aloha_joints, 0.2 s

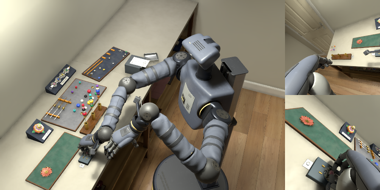R joints 82 -5 -95 54 47 -88 101, 663 22 24, 3 -2 -100, 79 -61 4, 3, tips 18 34 106, 18 58 108, 7 44 64, -10 41 58, -22 41 52. L joints 110 57 -68 98 82 -98 39, 531 301 374, 0 0 -100, -100 0 0, 96, tips 15 12 123, 21 -106 124, 4 -106 125, -13 -107 122, -28 -104 102. Torso joints 660. Base. Camera 676 1073 1420, -20 -69 -69, -96 27 1
[1.917, 0.996, -1.191, 1.711, 1.428, -1.718, 0.675, 1.00, 0.015, 0.012, 0.123, 0.021, -0.106, 0.124, 0.004, -0.106, 0.125, -0.013, -0.107, 0.122, -0.028, -0.104, 0.102, 1.428, -0.090, -1.665, 0.939, 0.824, -1.536, 1.766, 0.03, 0.018, 0.034, 0.106, 0.018, 0.058, 0.108, 0.007, 0.044, 0.064, -0.010, 0.041, 0.058, -0.022, 0.041, 0.052, 0.660, 0.000, 0.000, 0.000]

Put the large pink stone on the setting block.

[1.917, 0.996, -1.190, 1.711, 1.428, -1.718, 0.675, 1.00, 0.015, 0.012, 0.123, 0.021, -0.106, 0.124, 0.004, -0.106, 0.125, -0.013, -0.107, 0.122, -0.028, -0.104, 0.102, 1.428, -0.088, -1.665, 0.941, 0.824, -1.536, 1.766, 0.02, 0.017, 0.034, 0.106, 0.018, 0.057, 0.108, 0.007, 0.045, 0.064, -0.010, 0.041, 0.058, -0.021, 0.041, 0.052, 0.660, 0.000, 0.000, 0.000]
